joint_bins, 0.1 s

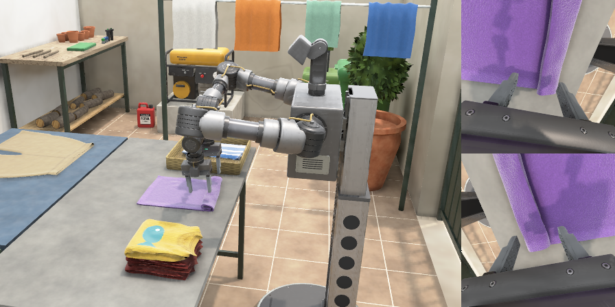R joints 101 14 -112 103 -65 13 89, 471 -88 74, -11 6 -99, 99 0 -11, 67. L joints 100 15 -110 103 -67 12 88, 472 92 73, -11 -7 -99, -99 1 11, 66. Torso joints 688. Base. Camera 62 1799 923, 16 -92 -37, -98 -17 1

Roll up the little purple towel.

129 128 129 142 128 113 141 164 128 128 128 142 128 112 141 163 128 128 128 128
